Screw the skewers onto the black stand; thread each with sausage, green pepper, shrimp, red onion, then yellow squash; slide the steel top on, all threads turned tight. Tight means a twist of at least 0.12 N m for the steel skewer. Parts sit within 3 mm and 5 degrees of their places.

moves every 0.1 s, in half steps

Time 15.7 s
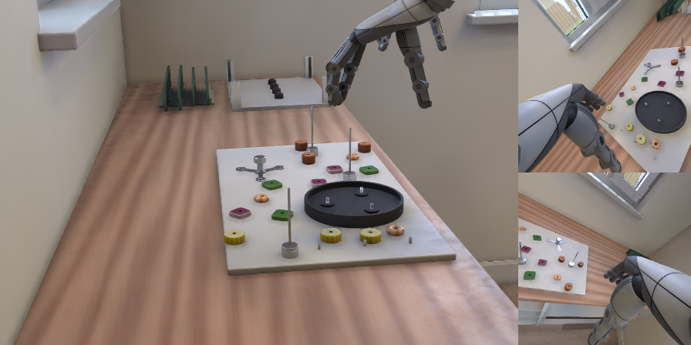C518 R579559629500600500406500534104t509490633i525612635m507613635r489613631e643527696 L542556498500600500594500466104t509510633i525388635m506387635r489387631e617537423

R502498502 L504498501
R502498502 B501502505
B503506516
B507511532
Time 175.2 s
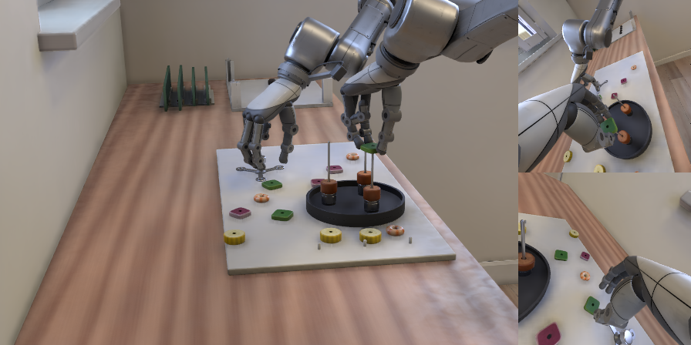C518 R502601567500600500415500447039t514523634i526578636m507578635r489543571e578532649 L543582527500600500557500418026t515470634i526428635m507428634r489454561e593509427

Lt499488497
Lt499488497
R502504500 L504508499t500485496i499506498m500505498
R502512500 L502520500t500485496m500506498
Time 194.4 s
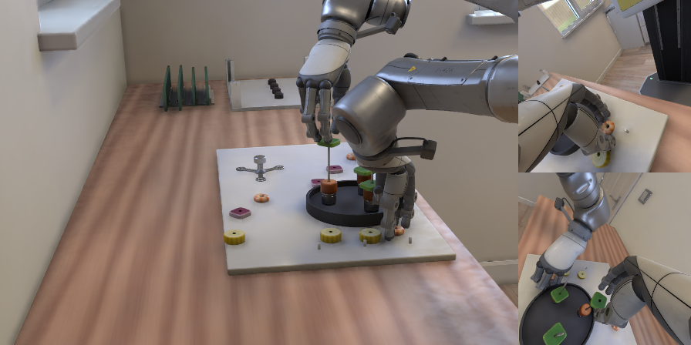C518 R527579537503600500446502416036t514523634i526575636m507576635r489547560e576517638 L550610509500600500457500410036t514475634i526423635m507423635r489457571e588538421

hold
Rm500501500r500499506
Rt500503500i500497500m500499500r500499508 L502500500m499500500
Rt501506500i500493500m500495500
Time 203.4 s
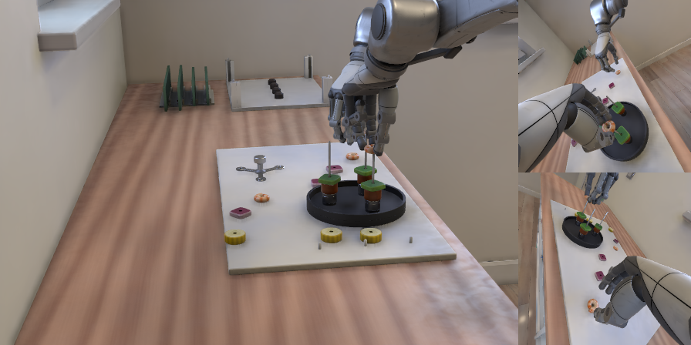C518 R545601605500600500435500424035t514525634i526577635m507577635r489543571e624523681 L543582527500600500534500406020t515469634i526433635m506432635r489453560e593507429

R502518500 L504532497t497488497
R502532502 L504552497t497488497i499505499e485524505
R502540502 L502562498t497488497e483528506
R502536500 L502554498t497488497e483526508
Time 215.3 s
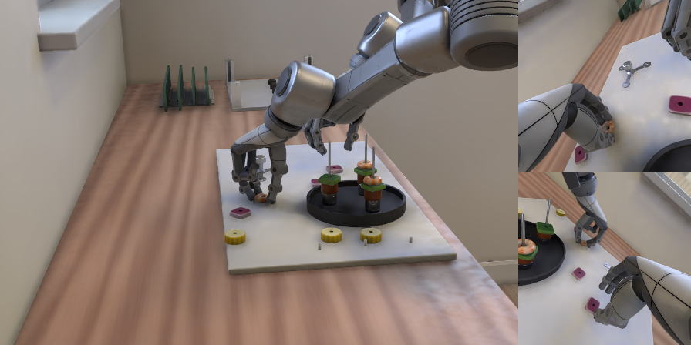C518 R534601586501600500402501482038t514524634i526577635m507578636r489544571e599530669 L498610549500600500577500436022t515470634i526432635m507432635r489457570e572527470

L504498499t501488497i499504499r500500497
L504484499t501489498i499505499m500506498r500500497e501492506
L507464496t501489498r500500497e506474501
L520436490t501489498r500500497
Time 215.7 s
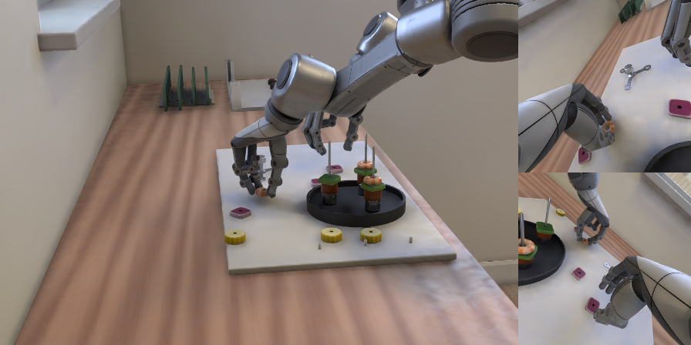C518 R534601586501600500402501482038t514524634i526577635m507578636r489544571e599530669 L498606549500600500577500436021t515469634i525432635m507432635r489457566e573524470

L536416485t500493498i500503499m499504499r500499497
L549406478t500492498i500504499r500499497
L556406474t500491498r500499497e532428459
L565410470t501489497i499505499m500505498r500499497e538428455
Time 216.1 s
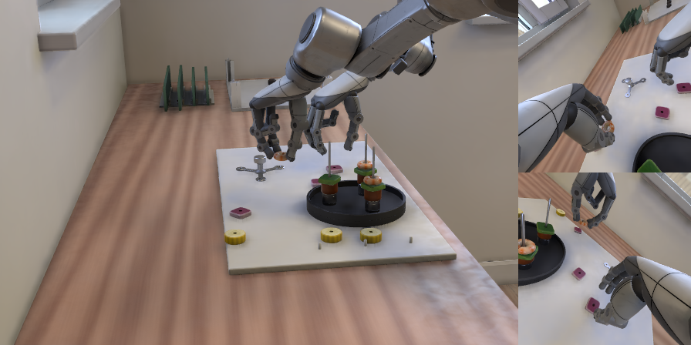C518 R534601586501600500402501482038t514524634i526577635m507578636r489544571e599530669 L508587544499600501577501436021t515470634i526432635m506432635r489455562e578510461

L571418469t501489497e541434453
L575438468t501488497i499506499m500507498r500499499
L573460469t501488497r500498499
L560484473t500488497i499506498
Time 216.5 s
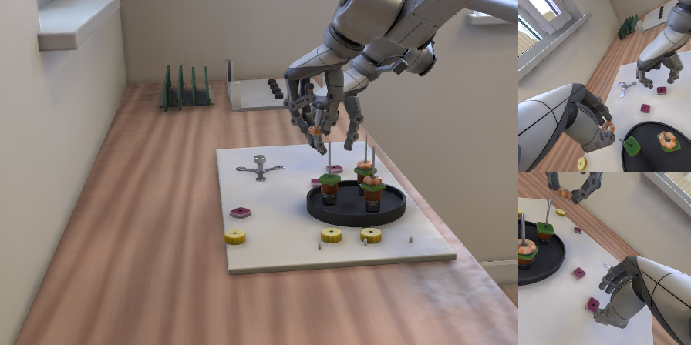C518 R534601586501600500402501482038t514524634i526577635m507578636r489544571e599530669 L523576538499600501577501436020t515469634i526433636m507432636r489454560e587498451

L543498479t500488497
L524502489t500488497
Lt500488497
Lt500488497
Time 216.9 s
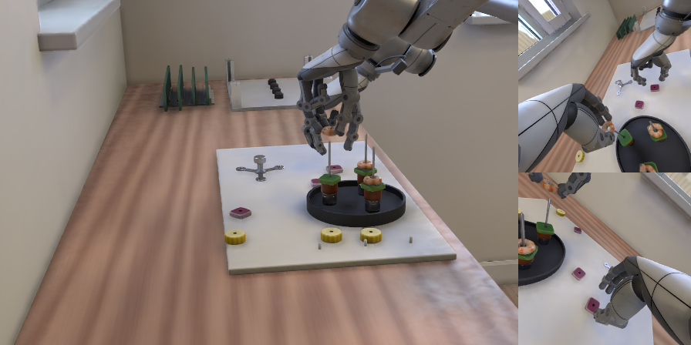C518 R534601586501600500402501482038t514524634i526577635m507578636r489544571e599530669 L527576536500600500577500436020t515470634i526433635m507433636r489453560e589497446

Lt500488497
L504500497t500488497
L502508500t500488497
L500516502t500488497
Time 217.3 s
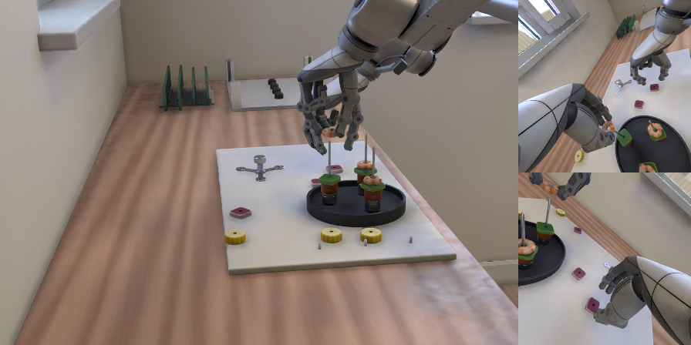C518 R534601586501600500402501482038t514524634i526577635m507578636r489544571e599530669 L527578537500600500577500436020t515470634i526433635m507433636r489453560e589497447

L500518502t500488497
L502516500t500488497e491508508
L502514498t500488497i499505499
L504512497t500488497
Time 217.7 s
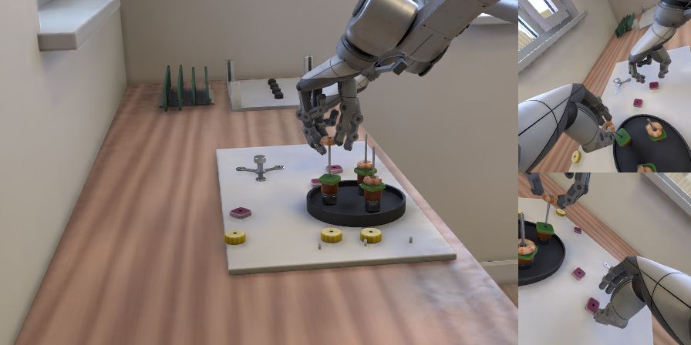C518 R534601586501600500402501482038t514524634i526577635m507578636r489544571e599530669 L526581537500600500577500436020t515470634i526433635m507433636r489453560e587499447

L504510497t500488497
L502504498t500488497
Lt500488497
Lt500488497
L504502497t500488497
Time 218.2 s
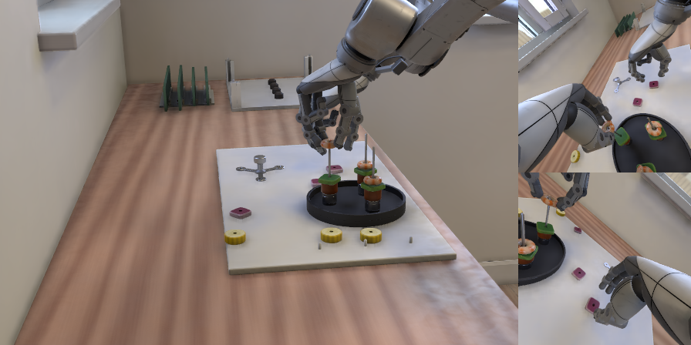C518 R534601586501600500402501482038t514524634i526577635m507578636r489544571e599530669 L526582537500600500577500436020t515470634i525433636m507433636r489453560e587500447

R502508500500502502500 L504516497t500488497
R502520500 L504534497t500488497
R502534500500502500500 L502554498t500488497
R502540500500502500500 L502564498t500488497
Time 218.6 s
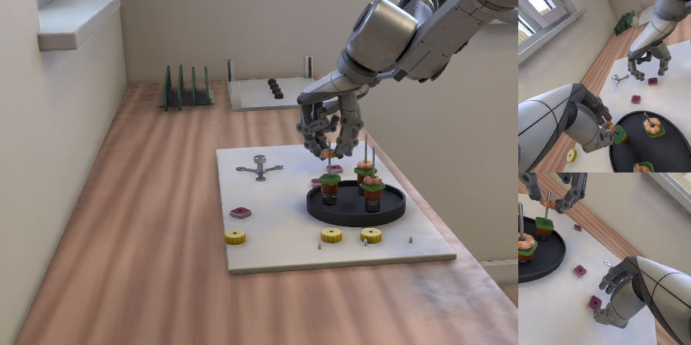C518 R534605587500600500401500483038t514524634i526577635m507578636r489544571e598532669 L526588537500600500577500436020t515470634i525433636m507433636r489453560e585504446

R502536500 L502554498t499488497
R502524500 L504536499t499488497
R502510498 L504518499t499488497
Lt499488497
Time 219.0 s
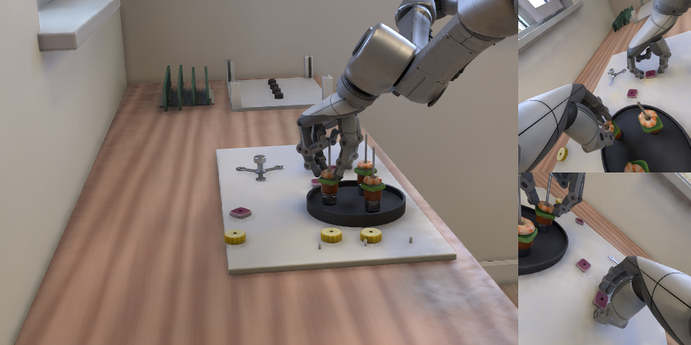C518 R534611587500600500401500484038t514524634i526577635m507578636r489544571e597536669 L526596537500600500577500436020t515470634i525433636m507433636r489453560e582511446

Lt499488497
Lt499488497
Lt499488497
Lt499488497
R502500500m500500499 Lt499488497
Lt499488497
Lt499488497
Lt499488497
Rm500500501 Lt499488497
Lt499488497
Rt501503500i500497500m500498500 Lt499494499i500503499m500503499
Rt501505500i500495500m500495500 L504500497t500501500i500501500m500501500
Rm500495500 L504500497498502500500i500499500m500499500e500494508
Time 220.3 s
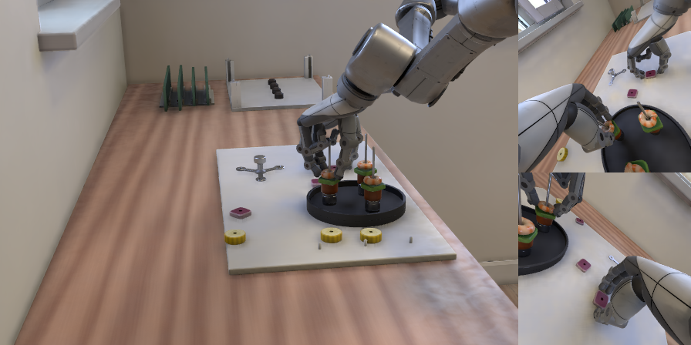C518 R534611587500600500401500484034t514525634i526575635m507576635r489544571e597536669 L526596537500600500577500436021t515470634i526433636m507432636r489453560e582511446

Rt501505500i500495500m500495500 Le500494508
Rt501505500i500495500m500495500 L502500498500500500500t500501500i500499500m500499500
Ri500495500m500495500 Li500499500m500499500
Rt500501500i500499500m500499500 L502492498t499505500i500494500m500495500
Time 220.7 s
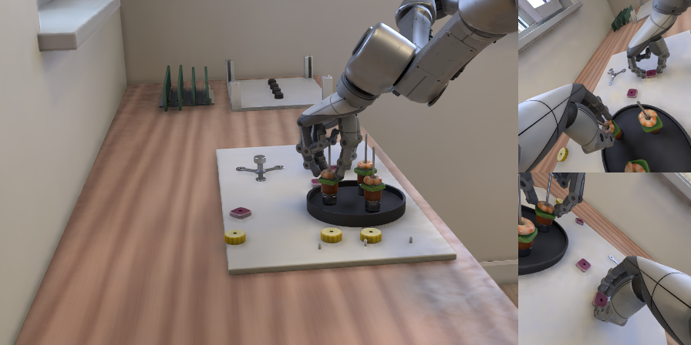C518 R534610587500600500401500484027t515527635i526570636m507571636r489544571e597536669 L526596537500600500576500436025t515472634i526431636m507431636r489453560e582510446

Rt500505499i499499499m500499499r500500499 L502478500t499509499i499488499m500489499r500502505
R502494498r500500497 L502456500t500502500i500495500m500495500
R502480498t501507498i500497499m500497499 L500432498t500502500i500497500m500496500r500503507
R505456487500496502500t501507499r500500497 L491424498i501500500r500501505
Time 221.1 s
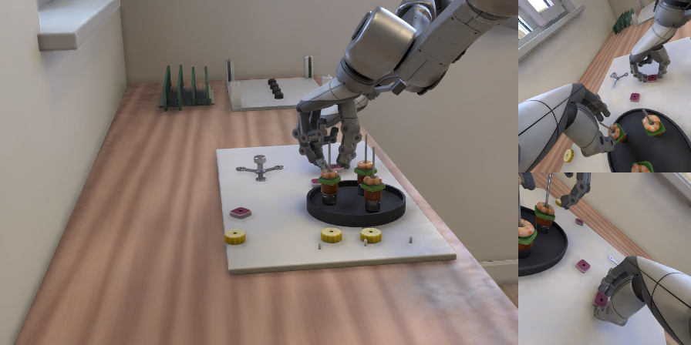C518 R534609587500600500401500484027t515528634i525571635m507571635r489544569e597535669 L526588537500600500577500436037t514477634i526423636m507423636r489455565e585504447

R508434472500492500500r500501497e496462489 L481434496500502500500t500500501i500499500r500501505e516456519
R512422457500488500500e490454482 L466458493t500499500r500500504e505476524
R515420444500482500500e485454475 L451486492500502500500t500499500
R517422433500480500500 L439518490500502500500r500500501
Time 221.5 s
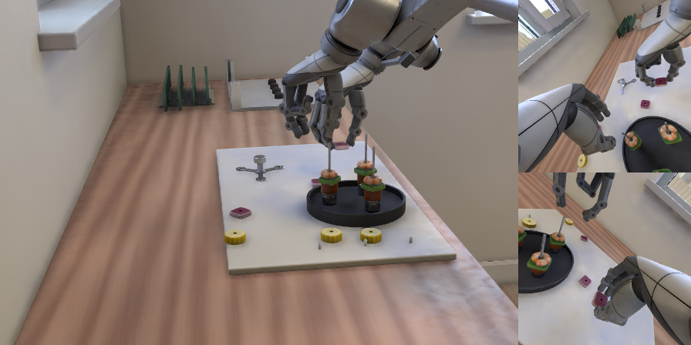C518 R536594579500600500403500475026t515528635i526570635m507571635r489545566e596527666 L519578536501600500576500435038t514476634i526422636m507422636r489456571e587498450

R518424427500478500500 L429544490500504502500
R519430423500476500500 L424558489500504502500
R522438418500474500500 L422562487500504502500
R524452416500474500500 L424560489
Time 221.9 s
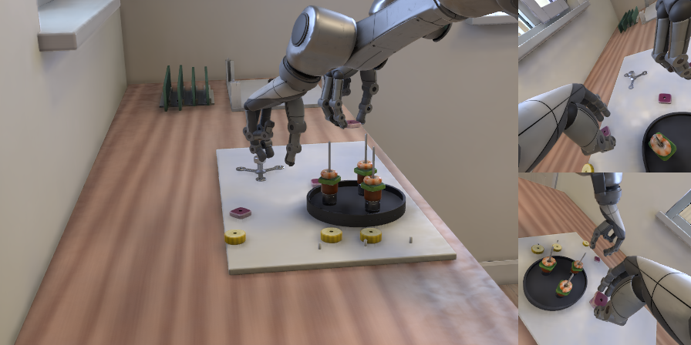C518 R539580563500600500409500459026t515528635i526570635m507571635r489545566e590519659 L503589534501600500574499432038t514476634i526422636m507422636r489456571e579511455

R522472416500474500500e461480449 L429558490500502502500e467578537
R518488427500476500500 L439548490498502502500
R513496446500484500500 L458534494
R510500469500490500500 L479520496
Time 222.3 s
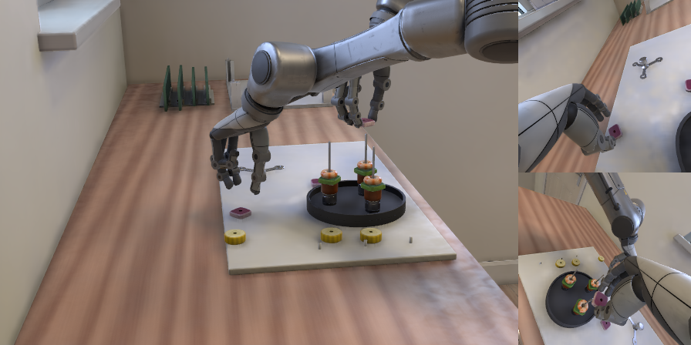C518 R543577548500600501417500445026t515528635i526570635m507571635r489545566e584516650 L490600532501600500573499431038t514476634i526422636m507422636r489456571e574524461

R507500486 L493506497500500502500
hold
hold
hold
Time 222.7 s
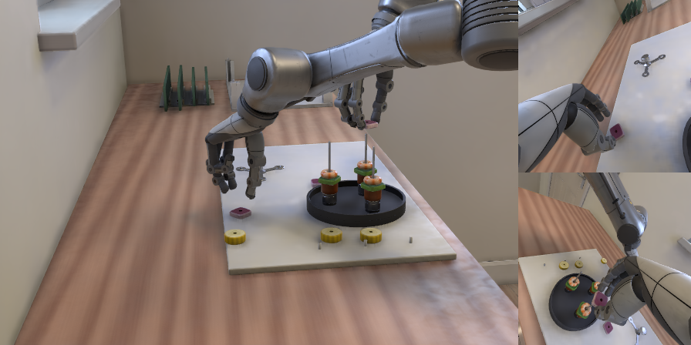C518 R543577546500600500418500443026t515528635i526570635m507571635r489545566e583516649 L489601532500600500572500431038t514476634i526422636m507422636r489456571e573526462

R500508498t501510497i499495499m500495498r500500499
R500516498498500498500t501513497i499494499m500493498r500501497
R500518498t501513497
R500516500t501513497i499494499r500501497
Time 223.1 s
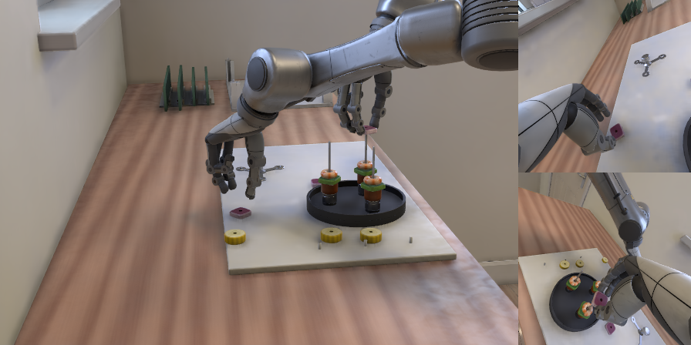C518 R543580546500600499418500443025t515529634i526570635m507570635r489546563e582518649 L488601532500600500572500431038t514476634i526422636m507422636r489456571e573526462

R502514500t501513497r500501497
R504514497
R504512497
hold
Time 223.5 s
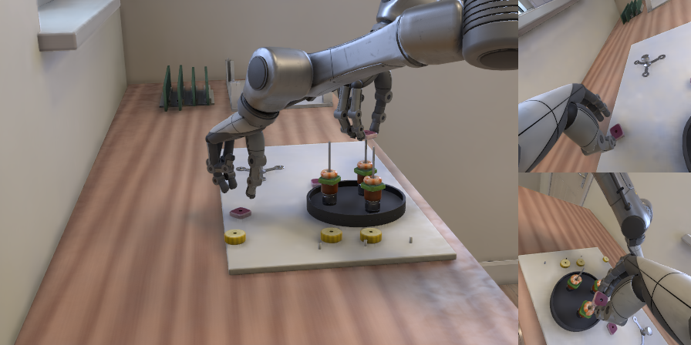C518 R543582546500600499418500443025t515528634i526569636m507570635r489547560e582520649 L489601532500600500572500431038t514476634i526422636m507422636r489456571e573526462

hold
hold
R502518500t502515496i499494498 L502508500500502500500
R502534500t502516496i499493498m499493497 L502518500500504500500
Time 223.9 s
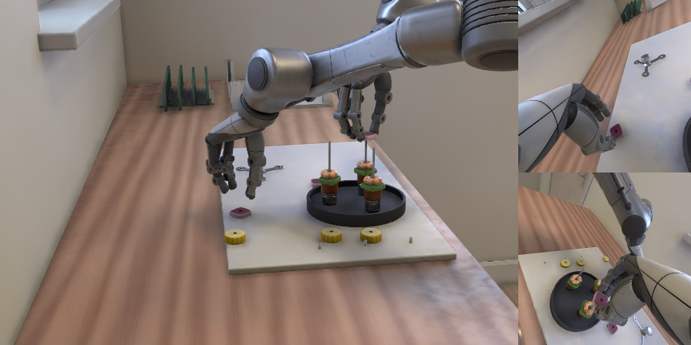C518 R543583546500600499418500443025t515528634i526569636m507570635r489547560e581521649 L489601532500600500572500431038t514476634i526422636m507422636r489456571e573527462

R502550500t502516496 L502534500
R502558498t502516496 L502540500500502502500
R502550498t502516496 L502536500
R502536500t502516496e493518495 L502524500
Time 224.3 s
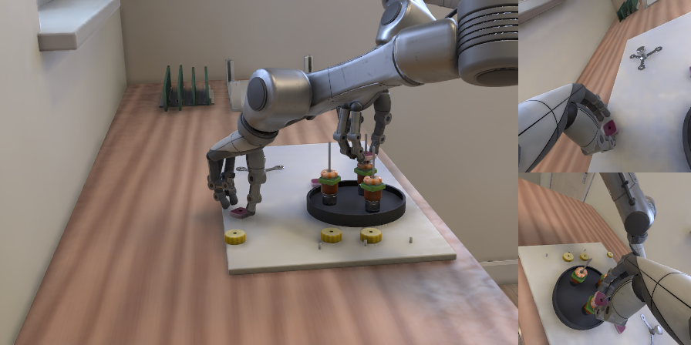C518 R543592546500600499418500443025t515528634i526569635m506569635r489547560e579528649 L488609533500600500571500429038t514476634i526422636m507422636r489456571e572531462

Rt502516496e495508495 Le498510509
R502510500t502516496 L504502499
Rt502516496
Rt502516496
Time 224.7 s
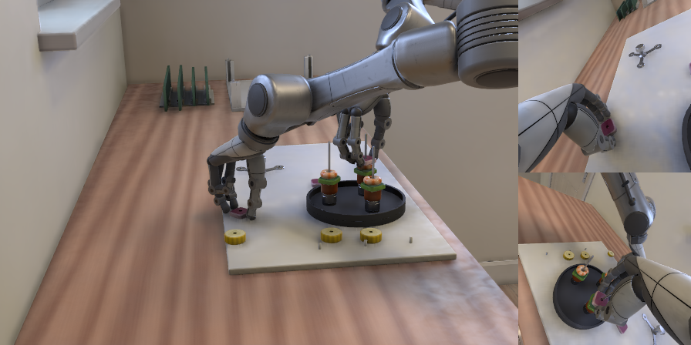C518 R543593546500600499418499443025t515529634i526569635m506570635r489547560e579528648 L489610533500600500571500429038t514476634i526422636m507422636r489456571e572532463

Rt502516496
Rt501516496
Rt501516496
Rt501516496
Rt501516496
Rt501516496
Rt501516496
Rt501515496m500493498 Lm501500500
Rt501515496
R502508502502500500500t501512497i499494498m500494498 Lt500498500i500502500m500502500
R502504502t500505499i499497499m500498499 Lt501495500i500505500m500505500
R502500500t500499500i500499500m499500500 Lm499506500
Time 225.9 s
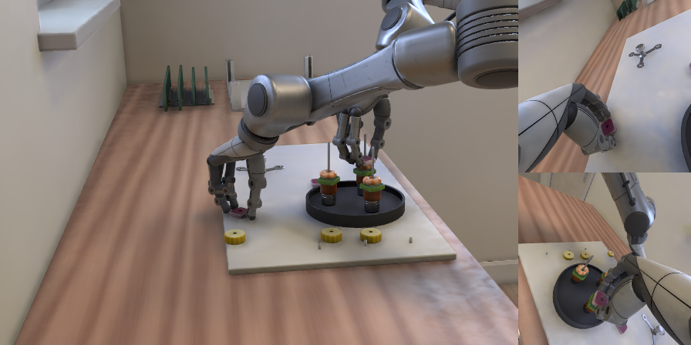C518 R543593546500600500418500443025t515529634i526570635m507571635r489547560e579528648 L488610533500600500571500429035t514475634i526424636m507424636r489456571e572532463

R502500500500502500500i500501500 Lt501495500i500506500m500506500
Rt500499500m500501500 Lt501495500i500506500m500506500
Rt500499500i500501500 Lt501495500i500506500m500506500
R504498501t500497500i500503500m500503500 Lt500498499i500501499m500501499
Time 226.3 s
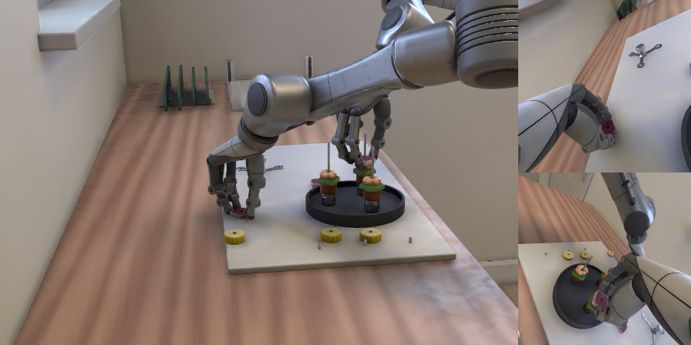C518 R543593546500600499417500444028t515527634i526572635m506572635r489547560e579528648 L488610533500600500571500429027t515473635i526430636m507430636r489456571e572532463

R504486499t499493500i500508500m500507500r500499503 Lt501494499i499502499m500502499r500500499
R502472500t500499500i499505500m500504500r500498505 L504500497r500500497
R495458505500504500500t500498500i499504500m500503500r500499505 L504488497t501493499
R488454513500512500500t500501500i499500500r500499506 L506472499i500503500m500503499r500500497
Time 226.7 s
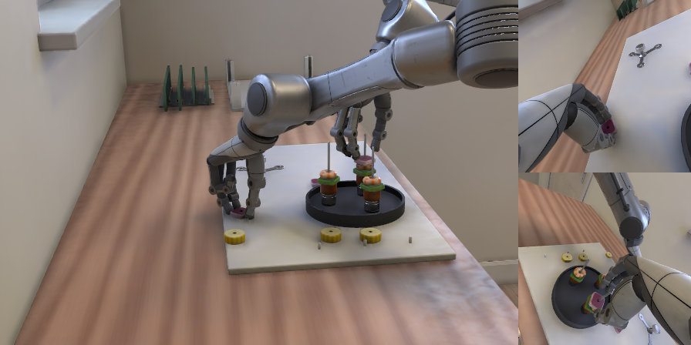C518 R542589547500600499417500444037t514524634i526578636m506577635r489545565e580524649 L488610532500600500571500429027t515472635i525429636m507430636r489456569e572531462

R481460524500522500500r500499505 L518448500500502500500
R474472532500528500500r500499505 L533430501r500499498e513452483
R467490539502532500500m501500500r500499503 L547418503e520436478
R464510542502534500500 L558418506500502500500e524432477
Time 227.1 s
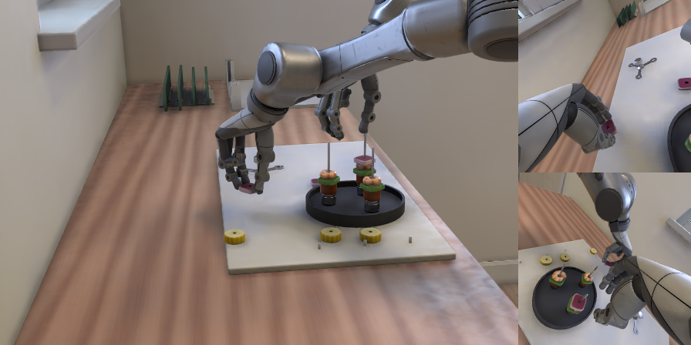C518 R537583553500600499408500461038t514524634i525578636m506578635r489544571e582521650 L494597533499600500570500429026t515472635i526430636m507430636r489455566e575520458

R464530542500536500500 L566422505e527438472
R464546542500536502500 L573426506500502500500e531438471
R465560540502534502500 L579434506502504498500e533440473
R470564535502530502500 L583442505502504498500
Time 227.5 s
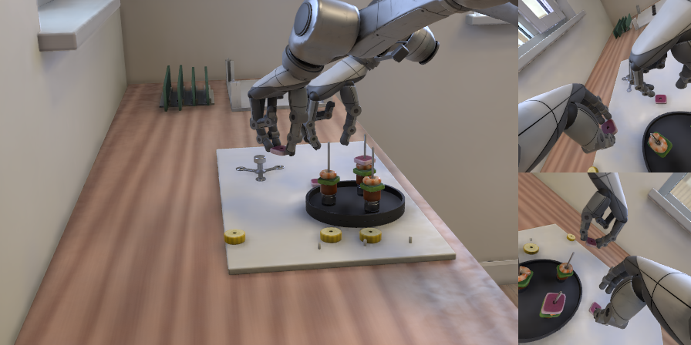C518 R528592563500600500401500486038t514524634i525578636m507578635r489543571e581526651 L508582535499600500569501427026t515472635i526430636m507430636r489455566e582505452

R477554527500524502500 L585460505500504498500
R485538517500516500500 L581478506
R493518507 L564492505500502498500
L546500503
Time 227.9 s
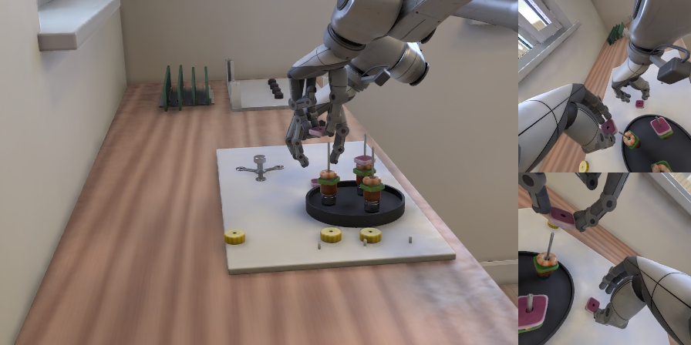C518 R525601567501600500400501498038t514524634i525578636m507578635r489543571e580532651 L524576536499600500567500426026t515472635i526430636m507430636r489455566e588497447

R502498500500500502500 L527504501
R502498500 Le501498504
hold
hold
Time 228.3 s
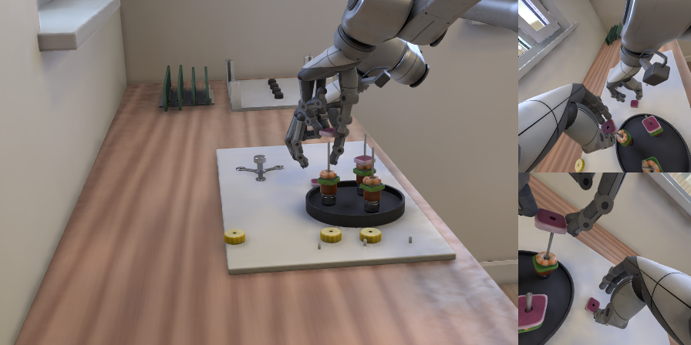C518 R524601567500600500400500498038t514524634i525578636m507578635r489543571e580532651 L527577536500600500567500426026t515472635i526430636m507430636r489455566e589496447

hold
hold
L498506498t501492499i499504499m499504499r500500499
L496514499t501488497i499506498m499506498r500500498
L498518498t501486497i499507498r500499497
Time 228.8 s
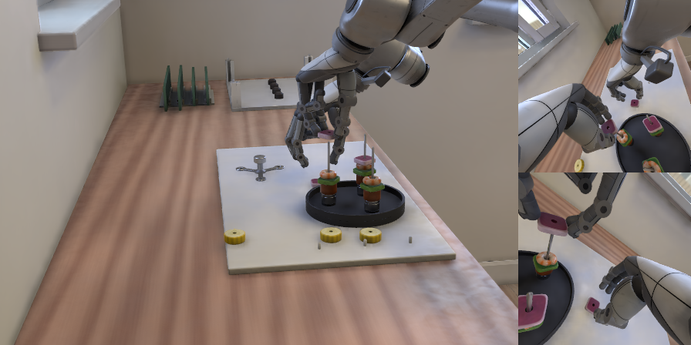C518 R525601567500600500400500498038t514524634i525578636m507578635r489543571e580532651 L526578536500600500567500426026t515472635i526430636m507430636r489455565e589497447

L500518498t502486497i499507498m500507498
L502516500t501486497r500499497
L504514499t501486497i499507498
Lt501486496m500506498r500499498
